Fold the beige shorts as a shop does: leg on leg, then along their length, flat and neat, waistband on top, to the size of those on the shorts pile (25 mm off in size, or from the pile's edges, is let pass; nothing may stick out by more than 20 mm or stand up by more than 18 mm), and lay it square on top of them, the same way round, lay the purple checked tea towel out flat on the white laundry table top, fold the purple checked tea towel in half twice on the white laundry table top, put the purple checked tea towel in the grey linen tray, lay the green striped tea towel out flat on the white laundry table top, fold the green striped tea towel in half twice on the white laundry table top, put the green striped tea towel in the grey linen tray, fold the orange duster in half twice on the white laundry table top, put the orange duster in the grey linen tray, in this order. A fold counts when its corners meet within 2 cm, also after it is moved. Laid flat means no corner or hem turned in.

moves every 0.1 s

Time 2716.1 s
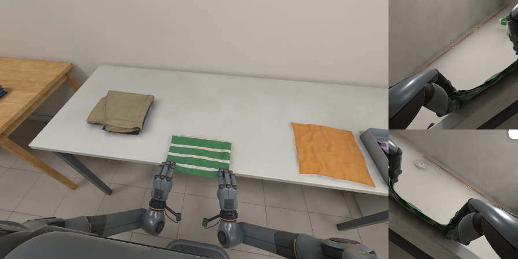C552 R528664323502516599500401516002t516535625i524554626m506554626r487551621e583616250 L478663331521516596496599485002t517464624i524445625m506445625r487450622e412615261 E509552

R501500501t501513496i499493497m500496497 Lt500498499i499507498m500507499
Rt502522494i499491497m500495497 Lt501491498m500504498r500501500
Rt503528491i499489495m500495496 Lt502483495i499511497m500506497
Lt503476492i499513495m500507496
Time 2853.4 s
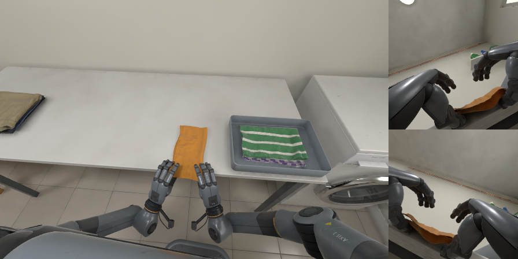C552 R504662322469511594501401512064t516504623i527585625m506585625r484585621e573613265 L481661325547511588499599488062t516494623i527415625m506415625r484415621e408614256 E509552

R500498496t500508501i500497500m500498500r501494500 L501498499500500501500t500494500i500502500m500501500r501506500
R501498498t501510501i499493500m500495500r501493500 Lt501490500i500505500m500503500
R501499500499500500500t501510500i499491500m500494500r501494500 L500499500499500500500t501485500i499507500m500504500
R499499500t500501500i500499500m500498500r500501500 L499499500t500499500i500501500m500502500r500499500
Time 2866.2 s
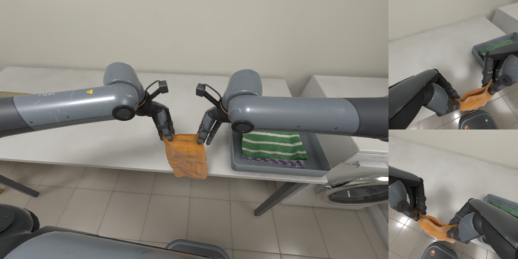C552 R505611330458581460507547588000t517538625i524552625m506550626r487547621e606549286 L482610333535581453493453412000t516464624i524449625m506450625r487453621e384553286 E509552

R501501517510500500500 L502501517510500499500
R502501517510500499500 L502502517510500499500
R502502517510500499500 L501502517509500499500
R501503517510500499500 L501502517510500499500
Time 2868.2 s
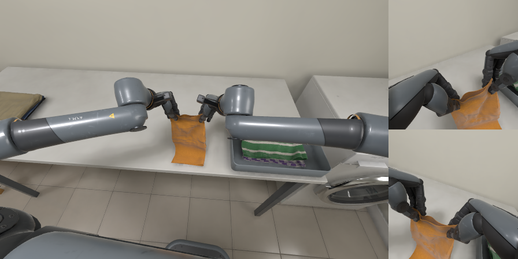C552 R507617357461592500508504600000t516538625i524551625m506550626r487547621e603559287 L484616360539592493491496400000t516465624i524450625m506450625r487453621e387566288 E509552

hold
hold
hold
R501502503 L500501503
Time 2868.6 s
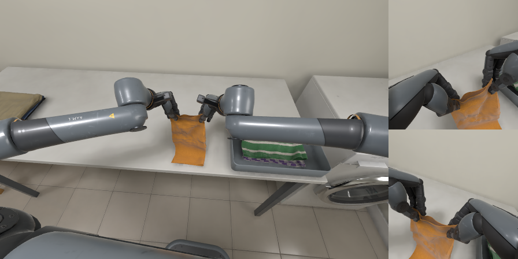C552 R507617357461592500508504600000t516538625i524551625m506550626r487547621e603559287 L484616360539592493491496400000t516465624i524450625m506450625r487453621e387566288 E509552

R501504506 L500504506
R502507510501500500500 L501507510501500500500
R502509512 L501509512
R502510512 L500510513501499500500e505505506
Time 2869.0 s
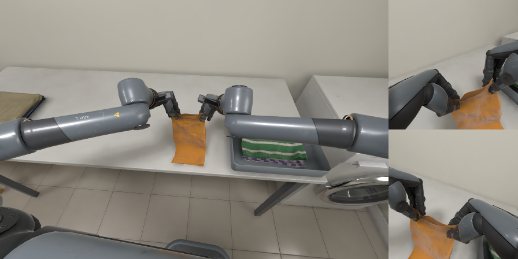C552 R508621362461592501508503600000t516538625i524551625m506550626r487547621e602560288 L484620365539592494492497400000t516465624i524450625m506450625r487453621e389568290 E509552

R502511512501501499500e495502504 L500510512
R502511512e494503504 L501510511501500500500
R501510511501500500500t501514496e494507503 L500512511t502486496i499508497
R502513511501500500500t502516495i499490497m500494497e495508502 L500513511501500500500
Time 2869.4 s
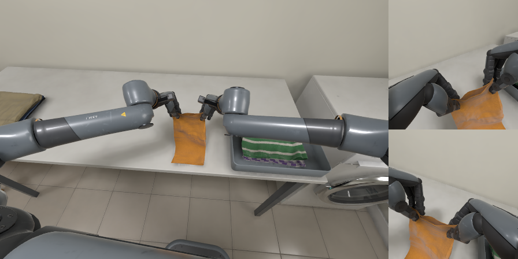C552 R509626367461592502509502600000t516538625i524551625m506550626r487547621e599562290 L485624370539592495492498400000t516465624i524450625m506450625r487453621e391571292 E509552

R502513511t501514496i499491497 L501512511
R502513510501500500500t502516495 L500513509502500500500t502484495i499509496m500504498
R501514506502500500500t502517494i499489496 L500514506t502486496i499508497
R500515500504500500500t502519493i499488495m500493496 L499516501503500500500t502484495i499509497
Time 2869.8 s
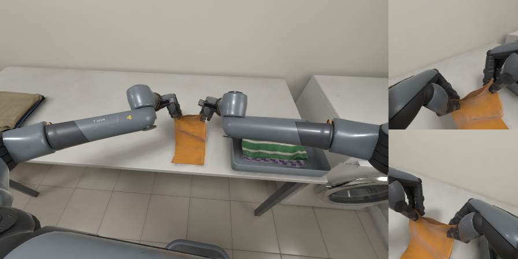C552 R509632371461592504508499600000t517538625i524552625m506550626r487547621e597566290 L485630374539592497492500400000t516465625i524450625m506450625r487453621e394575293 E509552

R500515496505500500500t502521492i499487495m500492496 L499515496505500500500t502482494i499510496
R500515493507500499500t503523491i499486494 L499514493507499500500t502480493i499511495m500505497
R500513491509500499500 L499513491509500499500t503479493i499513495
R500512488510500499500 L499513487510500499500t503477492i499514494m500506497
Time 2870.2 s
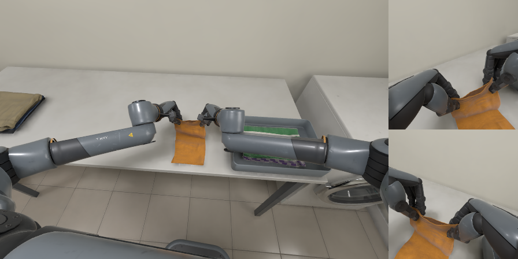C552 R509638368462592514508488599000t517539624i524552625m506550626r487547621e597575287 L485637371540591508492512401000t516464624i524449625m506450625r487453621e393581288 E509552

R500511485510500499500e505521485 L499511485511500499500
R500510484511500500500e505520484 L499509484511500499500
R500509484512500500500 L499509484511500499500i499515494
R500509484512500499500 L499510485512500499500
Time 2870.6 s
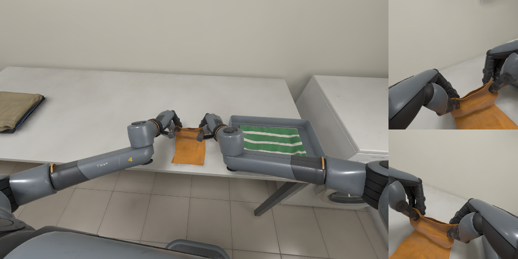C552 R508642362463588530508471595000t517539624i524552625m506550626r487547621e599584280 L484641365541588523493528404000t516463624i524448625m506450625r487453621e392591277 E509552

R499509485512500499500 L498510486512500499500
R499509487512500499500 L498509486512500499500
R500509487511500499500e499516486 L499509487512500499500
R500509487511500499500e499514487 L499509487512500499500e514525463
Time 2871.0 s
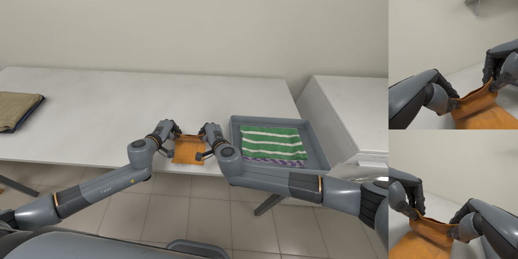C552 R508645357465583543507457590000t517539624i524552625m506550626r487547621e599592273 L484644360542583537493543410000t516463624i524449625m506450625r487453621e396603262 E509552

R499510487512500499500e498514487 L499509487512500499500
R499510487512500500500 L500508487512500499500
R500509488511500500500 L500507488512500499500e547532444
R500508489509500499500 L498509489509500500500e532519461
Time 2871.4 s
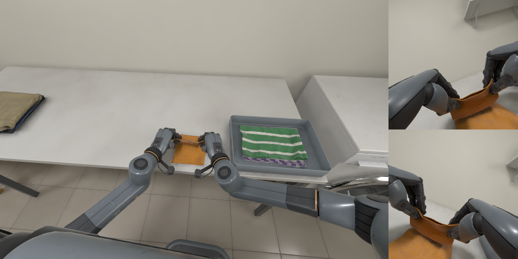C552 R507649351466574558507440580000t516539625i524552625m506550626r487547621e598598267 L484648354543573552495560420000t516463624i524449625m506450625r487453621e409615241 E509552

R500506490508500499500t502519493i499488495 L498510490506500501500e494496495
R499506492507500500500t502514495i499490497m500494497 L499507493507500500500e474485515
R499507493507500499500t502517494i499489496m500493496 L498506493508501499500e475485518
R500508491507500499500t502519493i499488495 L499506491509501499500e481488514
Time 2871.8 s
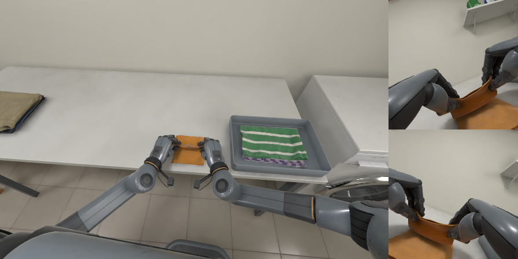C552 R507652347467567566506431572000t516538625i524551625m506550626r487547621e597601265 L483651350543568560494568427000t516463624i524449625m506450625r487453621e404611242 E509552

R501507490508500500500t502521492i499487495m500492496 L500504490509501499500e487491511
R500505492507500500500t503523491i499486494 L500503492507501499500
R500504495504500499500 L500502496504501499500
R500502498t502519494i499489496m500493497 L500501499502500500500t502479493i499514495
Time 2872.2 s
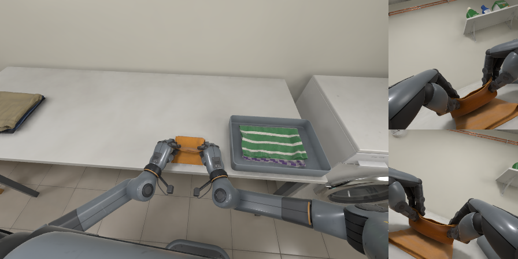C552 R507654345467561572506425566000t516539624i524551625m506550626r487547621e595603264 L483653348544562565495574433000t516463624i524449625m506450625r487453621e400609246 E509552

Rt501513496i499492497m500495497 L500499500501500500500t502485495i499511496m500504498
L499499500t501488496i499509497
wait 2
Rt502515495i499492497 Lt502486496
R500500499t501514496 L500500499t501487496
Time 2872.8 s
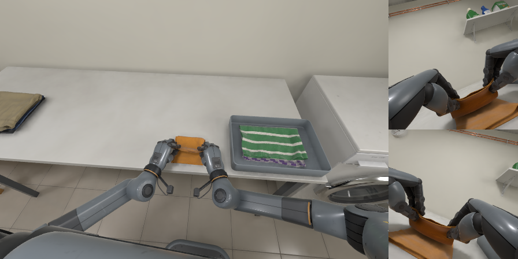C552 R507654345467562572506426567000t516538625i524551625m506550626r487547621e595603264 L483653348545561565495574433000t516464624i524449625m506450625r487453621e400609246 E509552

R500501498501500500500t502516495i499491497m500494497 L500500498501500500500t502486496
R500502497503500500500t502515495 L500502496503500500500t501487496
R500503495504500500500t501514496i499492498m500495498 L500503495504500500500
R500504494505500500500 L501504494505500500500
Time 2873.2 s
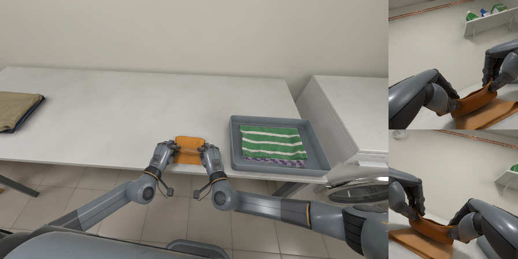C552 R507654343467559574506423564000t516538625i524551625m506550626r487547621e594604264 L483653346545559567495577436000t516464624i524449625m506450625r487453621e399608246 E509552

R500504494505500500500 L500504494505500500500
R500504494504500500500 L500504494505500500500
R500504494504500499500 L500504494505501500500
R500504494505499499500 L500504495505501499500
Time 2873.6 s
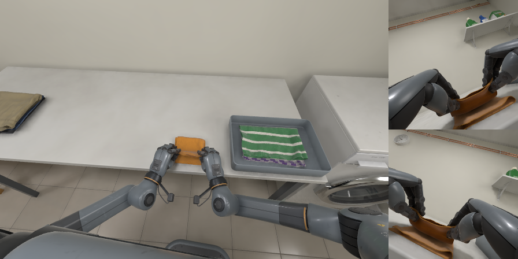C552 R507656341467554578505419558000t516538625i524551625m506550626r487547621e592606263 L483655344545554572495581442000t516464624i524449625m506450625r487453621e400609247 E509552

R500504494505500500500 L500504494504500499500
R499504494505500500500 L500505494504500500500
R500504495504500499500 L500504494504500500500
R500504496503500499500 L500503495504500500500
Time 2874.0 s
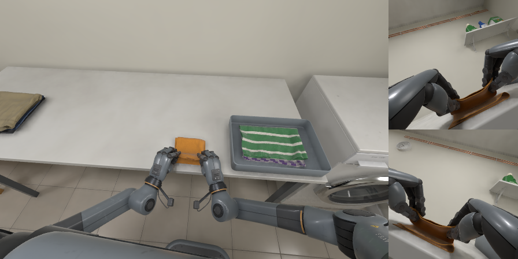C552 R507658339467548581504415552000t516537625i524551625m506550626r487547621e590607262 L483657342545548575496585448000t516464624i524449625m506450625r487453621e401609247 E509552

R500503497502500500500 L500502497
R500501498501500500500 L500501499501500500500
R500500499501500500500 L500501499
hold
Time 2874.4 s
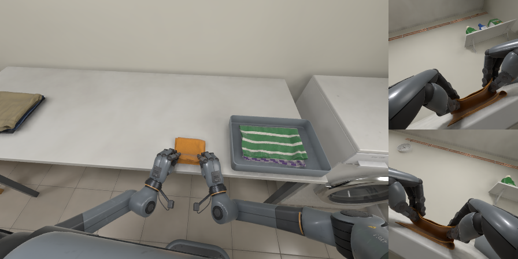C552 R506658338467546583504414550000t516537625i524551625m506550626r487547621e590608262 L483657341545547576496586450000t516464624i524449625m506450625r487453621e401610247 E509552

hold
R500500501
R500500502
R500500502 L500500500501500499500
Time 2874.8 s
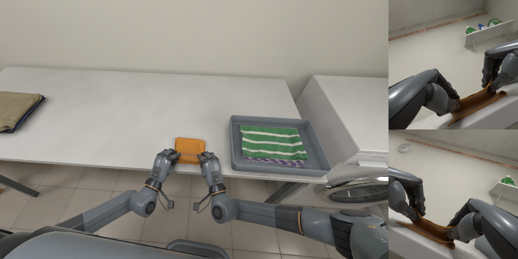C552 R506658338467546583504413550000t516537625i524551625m506550626r487547621e589608262 L483657341545546576496586450000t516464624i524449625m506450625r487453621e401610247 E509552

R500500502
R500500502
R500499502
hold
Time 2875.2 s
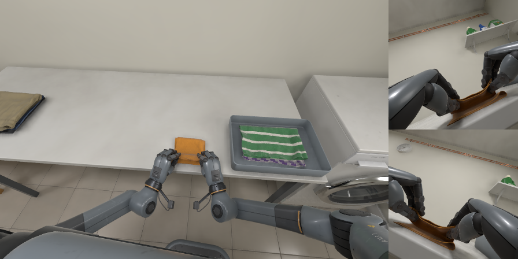C552 R506658339467546583504413550000t516537625i524551625m506550626r487547621e589608262 L483657341546546576496587450000t516464624i524449625m506450625r487453621e401610248 E509552

R500500500
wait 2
R500499500 L500499501
R500498501t501512497i500494498m500497498r500501500 Lt501489497i500506498m500502499r500498500
Rt501504498i500502500m500504499r499507500 L500498501t501496499i500495501m500495500r499493500
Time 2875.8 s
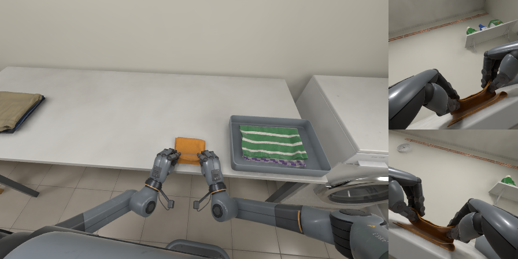C552 R506658339467546583504413550000t516538625i524551625m506550626r487548621e589608263 L483657341546546576496587450000t516464624i524449625m506450625r487452621e401610248 E509552

R500498501t501505499i500501500m500502499r500504500 L500498501m500496500
R500498501t501498498i501508500m500508499r499509500 L500498502t501502499i501491499m500490499r499491500
R500498501t501503498i500504499m500502499r500502500 L500498502t501497499i501495499m500497500r500497500
R501498501t501498498i501508497m500506499r499506500 L500498501t501503499i501492497m500494500r499494500
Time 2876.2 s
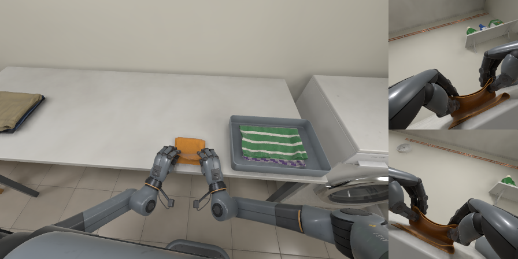C552 R506657340467546583504413550000t517538623i524555625m506555624r487555621e590607263 L483656342546546576496587450004t517463624i524443624m506443625r487444621e401610248 E509552

R501498501t500499500i500503499m500501500r500502500 L500498501t500501500i500497499m500499500r500498500
R500498501t500493500i501507500m500507500r499507500 L500498501t500507500i501493501m500493500r499492500
R500498502i500504501m500504500 L500498501t500504500i500497501m500497500r500496500
Rt500491500i501508501m500509500r499509500 L500498501t500508500i501494501m500493500r499493500
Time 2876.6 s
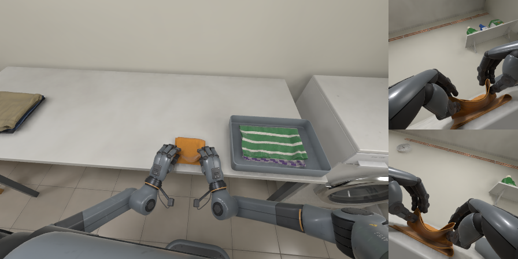C552 R507656340467546583504413550012t517533623i525562624m506561624r486561621e590607263 L483655342546546576496587450014t517468623i525437625m506438625r486437621e401609248 E509552

R500498501t500497500i500502500m500503500r500503500 L500498501t500502500i500499500m500498500r500498500
R500498501t500493500i501506500m500507500r499506500 L500498501t500506500i501495500m500494500r499494500
R500498501t500497500i500502500m500502500r500502500 L500498501t500502500i500498500m500498500r500498500
R500498501t500494500i501506500m500506500r499506500 L500498501t500506500i501494500m500495500r500495500
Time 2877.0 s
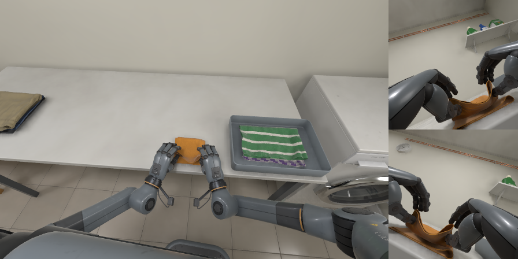C552 R507656341467546583504413550024t517527623i525567624m506567624r486567621e590607263 L483655343546546576496587450024t517473623i525433625m506433625r486433621e401609248 E509552

R500498501 L500498501
Ri500503500 Lm500497500r500497500
Li500499500
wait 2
R500500498 L500500497
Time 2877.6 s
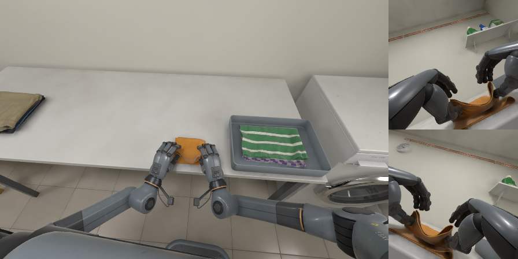C552 R507655341467546583504413550030t517523623i526570624m506571624r485571621e590607263 L483654343546546576496587450031t517477623i526429625m506430625r485429621e400609248 E509552

R499499495 L500500495
R499499492 L500500492
R500500489 L499499489
R499500488 L499499488
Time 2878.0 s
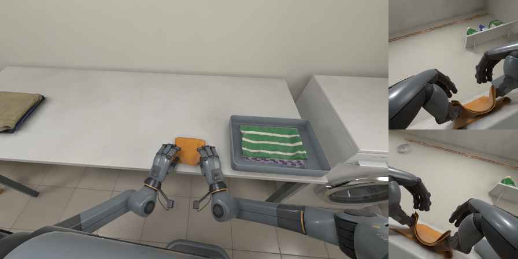C552 R506655339468546583504413550031t517523623i526570624m506571624r485571621e591607262 L483654340546546576496587450031t517477623i526429625m506430625r485429621e400608246 E509552

R499499489 L500499488e499499490
R499499489 L499500489
R499500489 L499500489
R499500489 L500499489
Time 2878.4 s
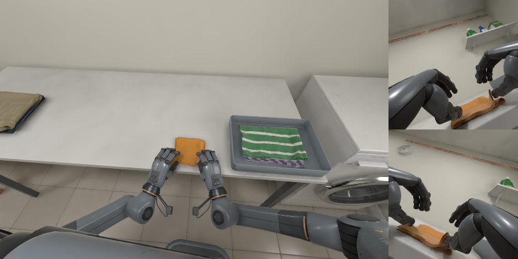C552 R506655333467546583504413550031t517523623i526570624m506571624r485571621e592608260 L482654335546546576496587450031t517477623i526429625m506430625r485429621e399608243 E509552

R499500489 L500500489
R499499490e502499499 L499500490
R500499492 L499500491
R500499494 L500499493
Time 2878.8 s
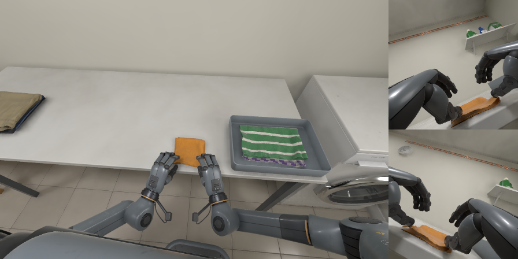C552 R506655329468546583504413550031t517523623i526570624m506571624r485571621e593608258 L482654330546546576496587450031t517477623i526429625m506430625r485429621e398607240 E509552

R499500495 L500499496
L500500498
hold
hold
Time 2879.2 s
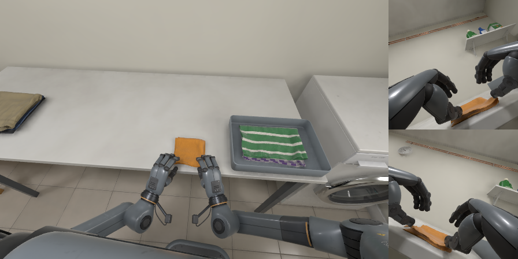C552 R505655327467546583504413550031t517523623i526570624m506571624r485571621e593608258 L482654329546546576496587450031t517477623i526429625m506430625r485429621e397606239 E509552

hold
hold
L496499499500499501500t500501500i500499500m500499500r500499500
L493498499499497502500t500502500i500498500m500498500r500498500
L489498498499495503500
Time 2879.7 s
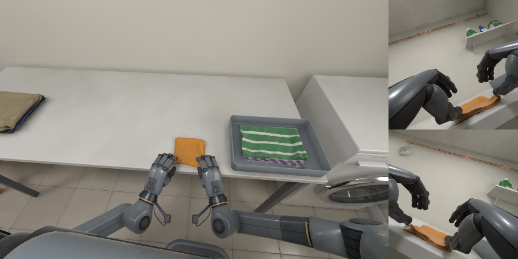C552 R505655327467546583504413550031t517523623i526570624m506571624r485571621e593608258 L480653328542547577496586450033t517478623i526428625m506428625r485428621e397606238 E509552

L486497496499494504500t500503500i500498500m500497500r500498500
L485497496499494504500i500498500r500498500
L485496497499493504500t500503500i500498500m500498500r500498500
L485497497499493505500i500498500m500498500r500498500e501496482
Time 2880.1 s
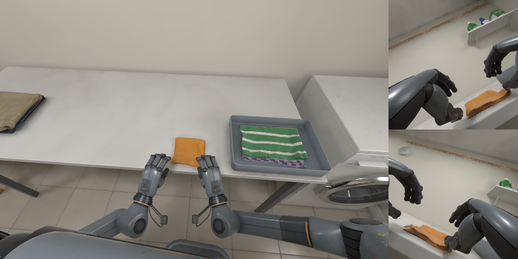C552 R505655327467546583504413550031t517523623i526570624m506571624r485571621e593608258 L472652327531551580495585448038t517481623i526426625m506426625r485426621e396604232 E509552

L485497497499494505500t500502500i500498500m500498500r500497500
L485497496499493504500t500502500i500498500m500498500
L485497496499493504500t500502500i500498500m500498500r500498500
L486497497499494504500t500502500i500498500m500498500r500498500
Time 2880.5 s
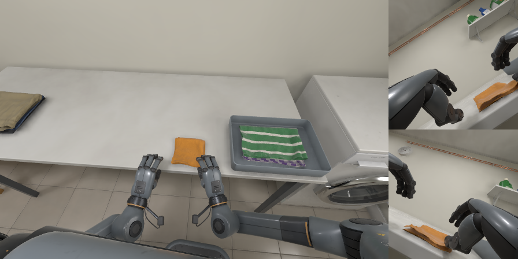C552 R505655327467546583504413550031t517523623i526570624m506571624r485571621e593608258 L465651326520554582495584446043t517483623i526424625m506423625r485423621e396602225 E509552

L489497498499495503500t500502500i500498500m500498500
L491499499499496502500
L494499499499497502500
R501500500 L498499499500499501500
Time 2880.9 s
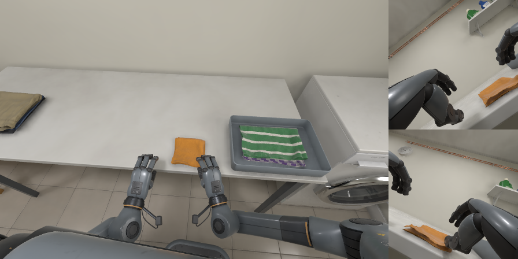C552 R505655327467546583504413550031t517523623i526570624m506571624r485571621e593608258 L462650325514556582495583444046t517484623i526422625m506422625r485422621e396600222 E509552

R500500500
R500500500
hold
Rt500501500i500499500m500498500r500498500 L500500500
R499496501498502499500t500503500m500499500
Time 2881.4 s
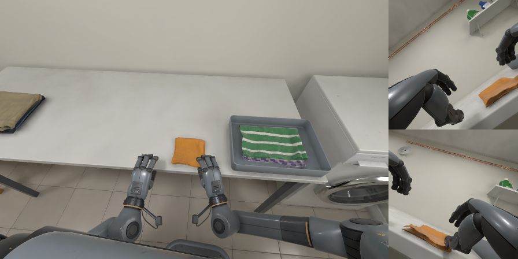C552 R506655327467546583504413550030t517523623i526570624m506570624r485571621e593608258 L462650325514556582495583444046t517484623i526422625m506422625r485422621e396600222 E509552

R497492503495503498500t500501500m500498500
R496489504492505496500t500504500i500496500m500496500r500496500
R495487506490506496500t500501500i500499500m500499500r500495500
R493489508489506496500t501508499i500496500m500498500
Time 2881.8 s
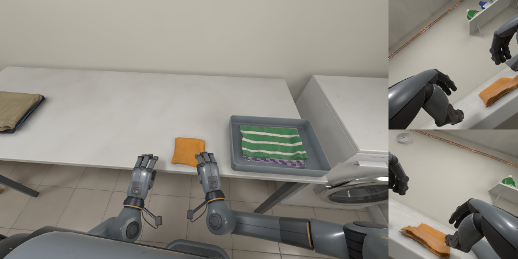C552 R504651329475557579504420559024t517527623i525567624m506567624r486567621e594608256 L462650325514556582495583444046t517484623i526422625m506422625r485422621e396600222 E509552

R493491509488507495500t500502500m500496500r500497500
R492496510487505494500t500502500i500496500r500496500
R490499512487503494500t500501501i500496500m500495500r500495500
R489501515488503494500i500496500m500495500r500495500
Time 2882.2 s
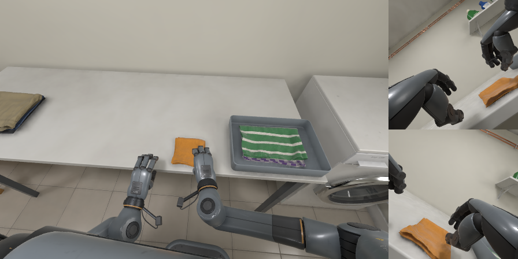C552 R501649334487573567503432574017t517530623i525564624m506563624r486562621e590610256 L462650325514556582495583444046t517484623i526422625m506422625r485422621e396600222 E509552

R489503515488503493500t500503500i500496500m500495500r500495500e482504512
R489504514487503493500t500504500i500496500m500495500r500495500e481503514
R490504514487503494500t500504500i500496500m500495500r500495500
R492506512489503495500t500504500i500496500m500495500r500495500
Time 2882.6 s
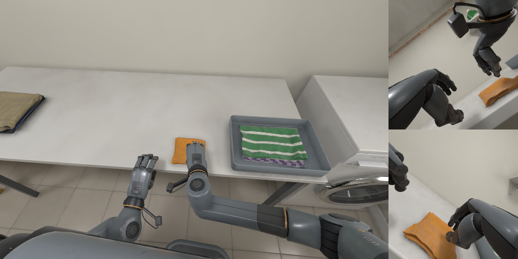C552 R497651340497585552501448585008t517533623i525559624m506557624r487556621e582612262 L462650325514556582495583444046t517484623i526422625m506422625r485422621e396600222 E509552

R495508509491502497500t500504500i500496500m500495500r500496500
R496510508493501498500t500504500i500496500m500495500
R498514508495500499500t500504500i500495500m500497500
R498515506496500500500t500504500i500495500r500499500
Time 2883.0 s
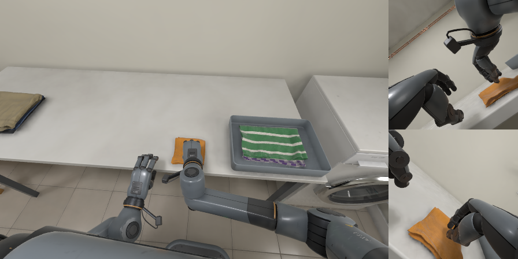C552 R495656343501591542500458591000t517538624i524555625m506552625r487552621e577613264 L462650325514556582495583444046t517484623i526422625m506422625r485422621e396600222 E509552

R499514505496500501500t499504500
R499511503497500501500t500504499i500498499m500499500
R500508502498500500500t501510496i500494497m500497498
R500505500t501511496i499493497
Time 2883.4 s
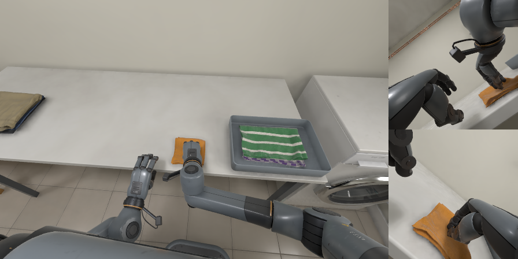C552 R494661345501592538501462592000t517540624i524552625m506551625r487551621e575613265 L462650325514556582495583444046t517484623i526422625m506422625r485422621e396600222 E509552

Rt500503499i500498499m500499499
Rt501508497i500494498m500496499r500496500
Rt502515494i499491496m500494498
Rt503517493i499489496m500493498
